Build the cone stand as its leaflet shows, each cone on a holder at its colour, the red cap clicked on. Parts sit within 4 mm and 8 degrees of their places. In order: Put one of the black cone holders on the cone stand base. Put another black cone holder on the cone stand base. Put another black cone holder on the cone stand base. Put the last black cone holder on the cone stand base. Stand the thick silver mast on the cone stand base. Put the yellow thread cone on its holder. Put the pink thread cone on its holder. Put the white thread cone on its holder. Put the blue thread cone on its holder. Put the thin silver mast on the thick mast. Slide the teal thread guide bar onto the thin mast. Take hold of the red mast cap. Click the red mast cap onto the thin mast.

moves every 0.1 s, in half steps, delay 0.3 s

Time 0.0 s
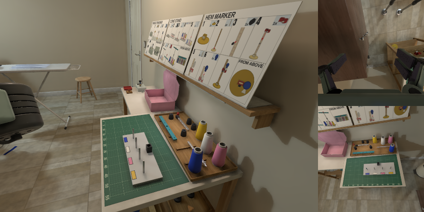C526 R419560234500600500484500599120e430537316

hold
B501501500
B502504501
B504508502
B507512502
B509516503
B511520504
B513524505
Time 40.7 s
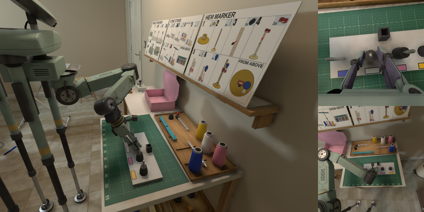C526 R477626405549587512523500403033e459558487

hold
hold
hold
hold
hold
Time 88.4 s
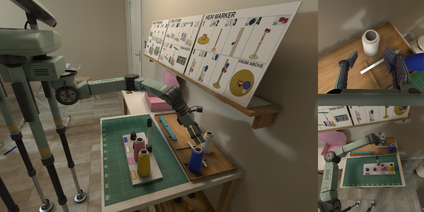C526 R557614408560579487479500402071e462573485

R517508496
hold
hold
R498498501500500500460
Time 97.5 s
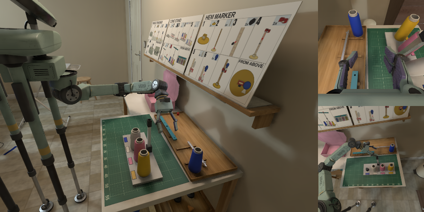C526 R519609412521566427405497470071e438594514

R558498445500500494500
R537494460
R522496476500500497500
R511496488
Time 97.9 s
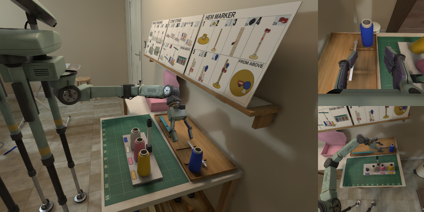C526 R535611399523565427405498469071e451592500

hold
R500498497
hold
hold
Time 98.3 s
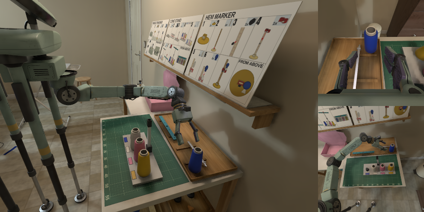C526 R539610395523565427405499469071e456591494

hold
hold
R506508482
R513516463
R517522446
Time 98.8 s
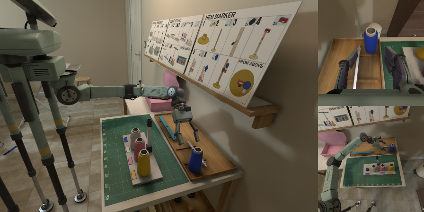C526 R539610395523564427405500469071e456591494

R520524443
R517522446
R516520454
R513516463
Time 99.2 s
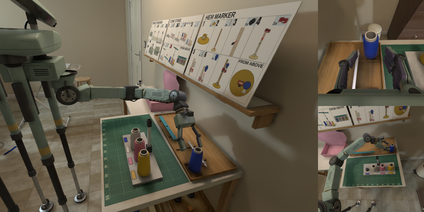C526 R542613386523565427405499469071e459591489

R509514471
R504508483
R503502495
hold
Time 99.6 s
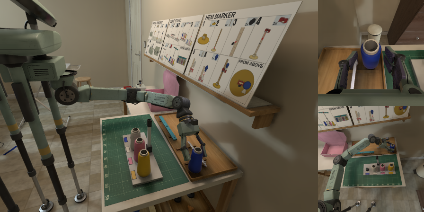C526 R545617377523565427405499469071e463592481

R500498500500500500460
R500500500500500500460
R500500500500500500460
R500500500500500500460
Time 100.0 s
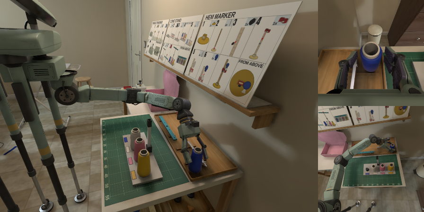C526 R546618376523564427405500469071e464592479

R500500500500500500460
R500500500500500500460
R500500500500500500490
R500500500500500500490
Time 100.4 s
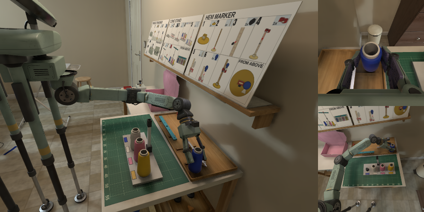C526 R545618376523564427405499469050e464592479

R500500500500500500490
hold
hold
hold
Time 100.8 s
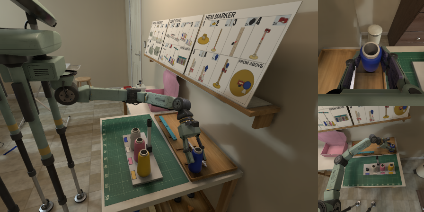C526 R545618376523564427405500469049e464592479

hold
R498484501
R495468504
R483462517502506499500
R466470534503510497500
R445472556503516495500
R430470569503520495500
R422470578505526496500
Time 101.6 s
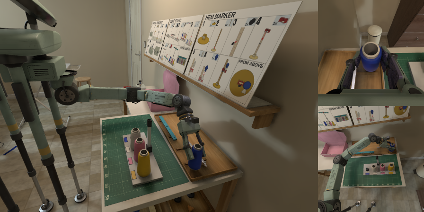C526 R544613377523565427405500470049e463589480

R419470578505530496500
R417474578503534495500
R414476578503538497500
R411478575504538502500
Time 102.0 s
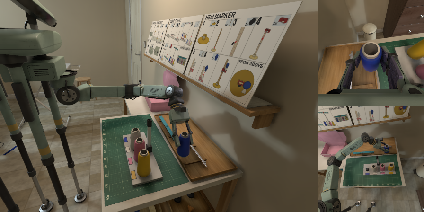C526 R531607391516566427402505483049e456589494

R408478572505538503500
R403478563504534502500
R398478554501528504500
R395480546499526508500
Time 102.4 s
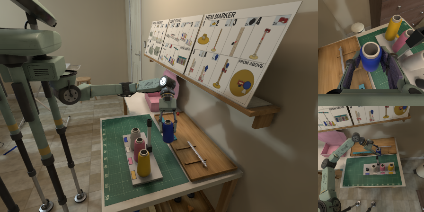C526 R513602407500568426401508507049e447591506

R392482541496528511500
R397488531496528511500
R405494524496526511500
R434500515497520508500
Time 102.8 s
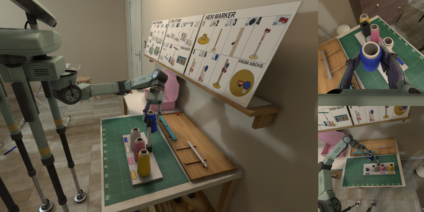C526 R492597419483569429404505528049e438592514

R460502508497512505500
R481502503
R491502502
hold
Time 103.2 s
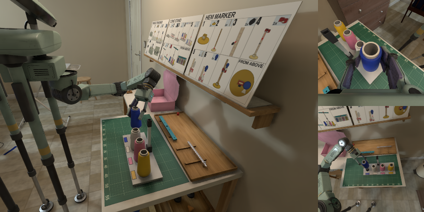C526 R473596424468565432410501543049e431596518

hold
hold
hold
hold
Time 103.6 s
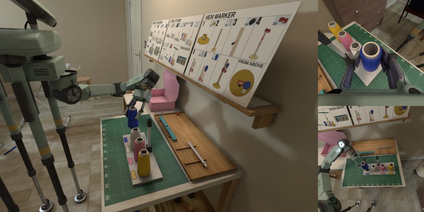C526 R471597424465564432411500545049e430597518

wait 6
R497508500
R497518500502500499500
R497536500
R500550500
R500554500
R500550500
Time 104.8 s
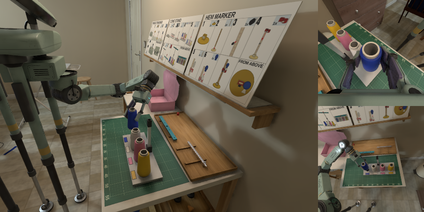C526 R470599424466565432411500545049e430598519

R498544501
R500536503
R501528502
R500522500
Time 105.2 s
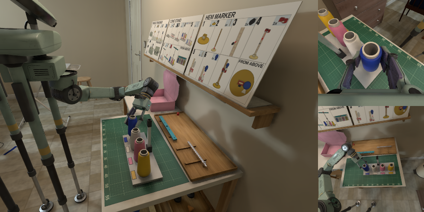C526 R470610424466565432411500545049e427605518

hold
R500502500
hold
hold
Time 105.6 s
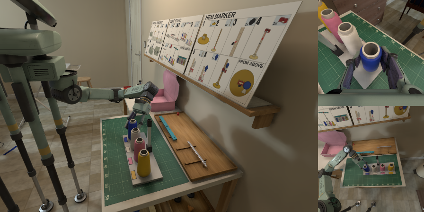C526 R470616424466565432411500545049e425608518

R500500500500500500513
hold
hold
hold
hold
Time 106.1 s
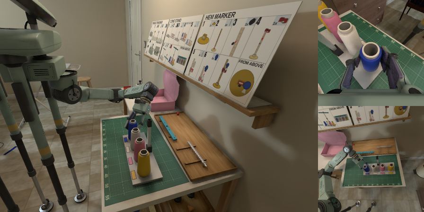C526 R470616424466565432411500545052e425609518

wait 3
R509492516
R518482532
R528470550
R539466557504498499500
